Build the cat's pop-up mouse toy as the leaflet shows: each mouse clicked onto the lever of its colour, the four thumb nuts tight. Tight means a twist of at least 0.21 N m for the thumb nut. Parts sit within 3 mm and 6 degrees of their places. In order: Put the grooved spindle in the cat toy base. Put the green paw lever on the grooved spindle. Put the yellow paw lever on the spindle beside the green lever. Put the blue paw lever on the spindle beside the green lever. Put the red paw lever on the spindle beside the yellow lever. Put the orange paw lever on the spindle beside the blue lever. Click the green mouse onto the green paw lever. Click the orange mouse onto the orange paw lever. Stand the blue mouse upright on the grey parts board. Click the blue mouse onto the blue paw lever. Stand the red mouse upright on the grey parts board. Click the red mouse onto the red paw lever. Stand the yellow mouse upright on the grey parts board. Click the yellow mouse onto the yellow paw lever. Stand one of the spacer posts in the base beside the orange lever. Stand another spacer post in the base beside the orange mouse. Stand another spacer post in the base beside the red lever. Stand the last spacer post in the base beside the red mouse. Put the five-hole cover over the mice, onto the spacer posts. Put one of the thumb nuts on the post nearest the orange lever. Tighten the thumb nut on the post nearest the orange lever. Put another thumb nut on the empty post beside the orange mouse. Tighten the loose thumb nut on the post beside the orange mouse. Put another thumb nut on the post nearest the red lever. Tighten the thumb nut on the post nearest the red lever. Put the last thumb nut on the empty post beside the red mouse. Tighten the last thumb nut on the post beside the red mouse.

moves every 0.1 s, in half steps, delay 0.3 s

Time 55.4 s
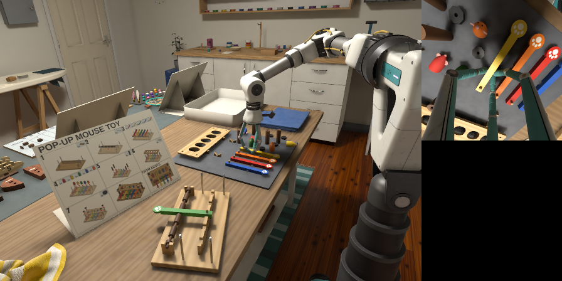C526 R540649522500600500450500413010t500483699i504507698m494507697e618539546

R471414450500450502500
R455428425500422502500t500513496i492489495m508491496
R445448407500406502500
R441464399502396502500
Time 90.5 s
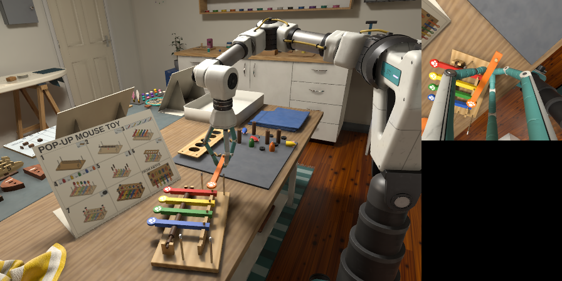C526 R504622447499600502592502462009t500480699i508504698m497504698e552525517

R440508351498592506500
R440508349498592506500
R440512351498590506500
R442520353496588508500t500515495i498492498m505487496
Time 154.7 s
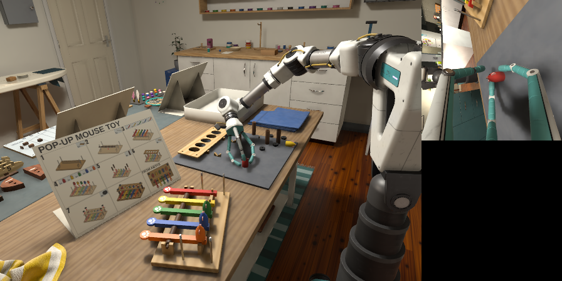C526 R529645494519555418516580558039t500474700i523513699m478513700e590554540

R508464484586498521500
R506472480590498523500
R504478480590500523500
R504482482582500521500e484462494
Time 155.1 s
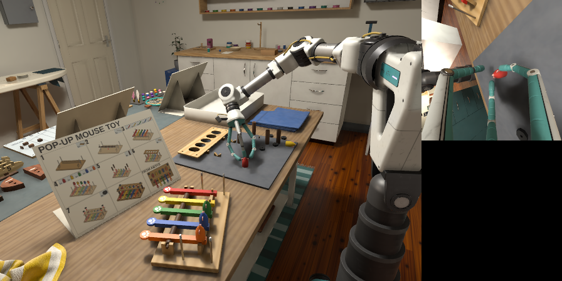C526 R529640495516574435513564576040t500473700i523513699m477513700e598544543

R502486484568500517500e470480492
R500488490548500511500
hold
R500496498512502504500
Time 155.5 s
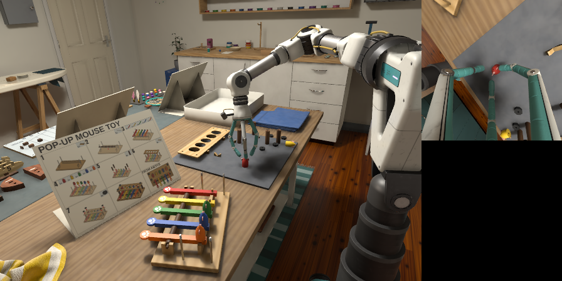C526 R530638495506598479507521598040t500473700i523513699m477513700e601534544

hold
R502498498
hold
hold
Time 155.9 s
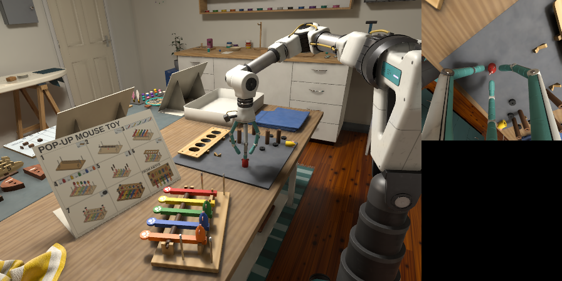C526 R529637495500600500507500600040t500473700i523513699m477513700e597533543

hold
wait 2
R504518498500480500500
R504538500500464500500
R506554500500464498500
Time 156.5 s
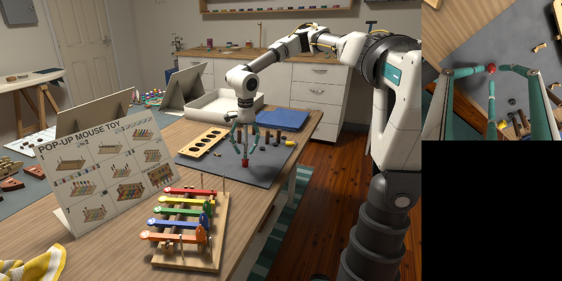C526 R529637495500600500507500600040t500473700i523513699m477513700e597533543

R504556498t500503500i498499500m503499500
R502540498500488500500t500506500i496498500m504497500
Rm504497500
R502506498t500506500i496498500m504497500
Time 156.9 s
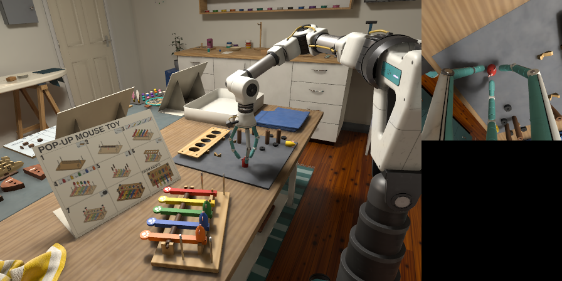C526 R530643496501600500491500600040t500474700i523513699m477513700e596534543

Rt500506500i496498500m505498500
Rt500506500i496498500m505498500
Rt500506500i496498500m505498500
R500498498500502500500t500504499i496498499m504497499
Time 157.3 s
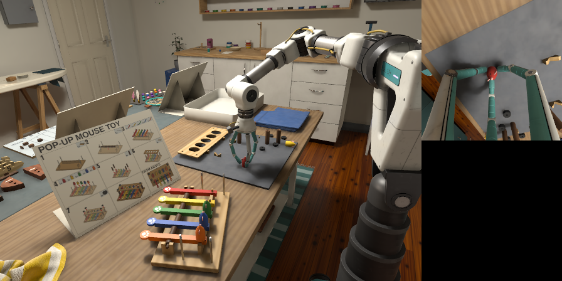C526 R530647496501600500487500599026t500482700i518510699m483509700e594536542

Rt500508497i490494497m510494496
Rt500512495i484491494m516490493
Ri484491494
hold
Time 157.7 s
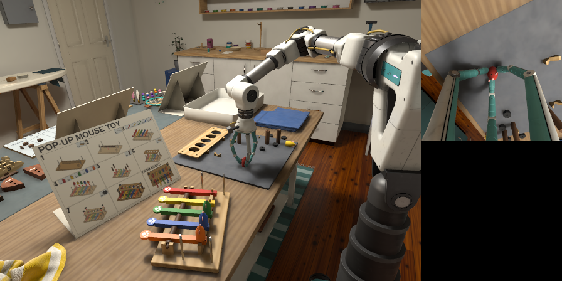C526 R530647496501600500488500599021t500485700i517510700m485509700e594536542

hold
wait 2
R502470496t500515494i479488491m521488491
R496444488500506500500t500527488i464479482m536479481
R477424458500530500500t500538481i451472470m549472469
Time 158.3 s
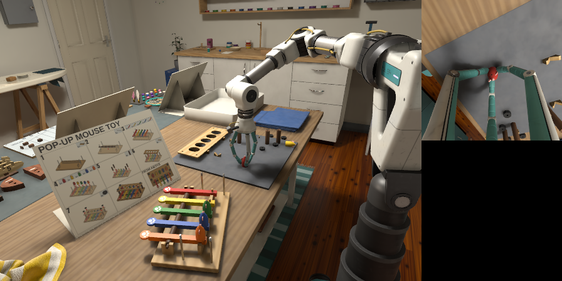C526 R530647496501600500488500599020t500486699i516509699m486509699e594536542

R459418423500560500500i451472469m549471468e442466481
R441422393502582500500i451471469
R430428377502596498500t500535483m549470468
R428432371502602498500i450471469
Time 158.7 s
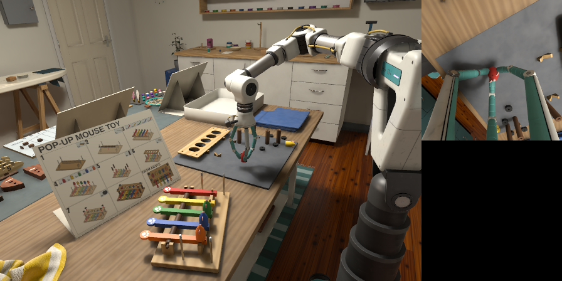C526 R527637490500600499502501600018t500488697i515510699m486509699e591533541

R428434369500604500500e383464434
R428436369500604500500e389462426
R428436369500604500500
R426440367500604500500
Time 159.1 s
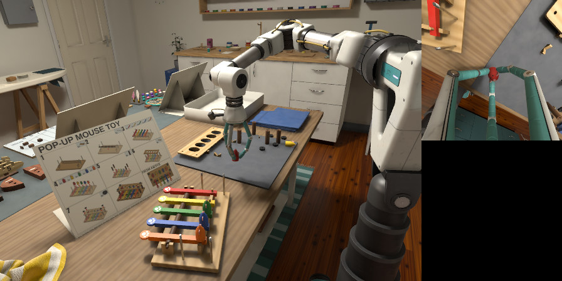C526 R516627473501600500549499587018t500488697i515510699m486509699e576528535

R428450369500604502500
R436496385500592502500t500535484m550471468
R451546405500574500500e425516419
R469580440500548500500e447534445
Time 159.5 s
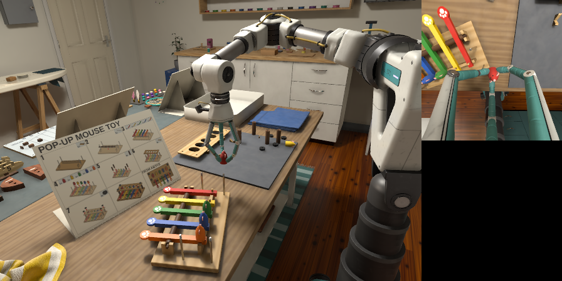C526 R504617452502600500589499545018t500488697i515510699m486509699e557522521

R486582468e468542468
R496558488500510502500
hold
R502508498
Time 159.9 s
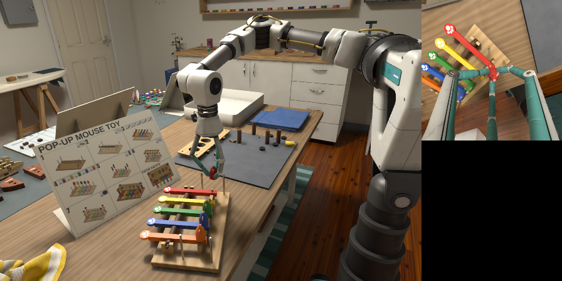C526 R496624437502600500600498507018t500488697i515510699m486509699e544522507

hold
Rt500534484i449472468m550471467
hold
R500500498500500498500
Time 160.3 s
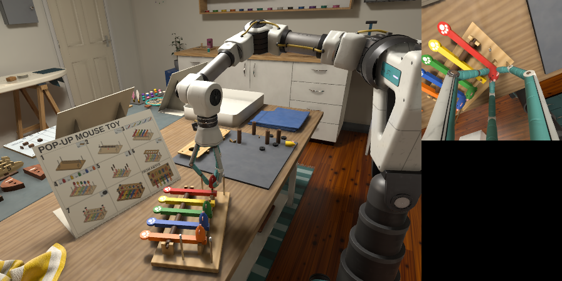C526 R495630436501600500600499504018t500488697i515510699m486509699e542526505

R496504500500502494500
R494508500500502490500
R494510500
R498512498
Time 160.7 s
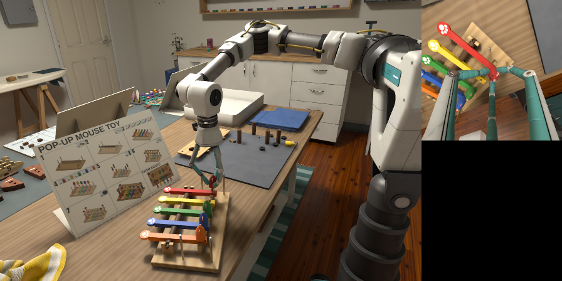C526 R495630437502600500600498504018t500488697i515510699m486509699e542527505

R500512498t500534485m551472467
R502514498
R500514498
R502512498
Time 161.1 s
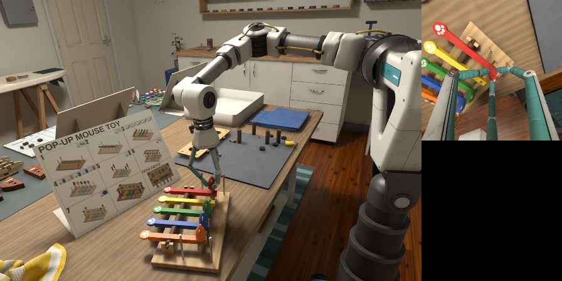C526 R495632437506600499600494504018t500488697i515510699m486509699e541529504

R502508498
hold
hold
hold
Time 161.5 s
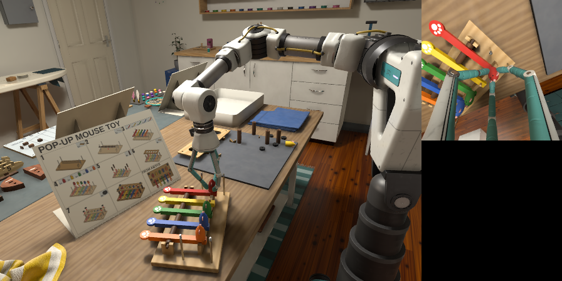C526 R495635437506600499600494504018t500488697i515510699m486509699e540530504

R502504498
R502512498t500533485i448472467m551472466
R502518498
R502524498t500533486i449473469m551473468
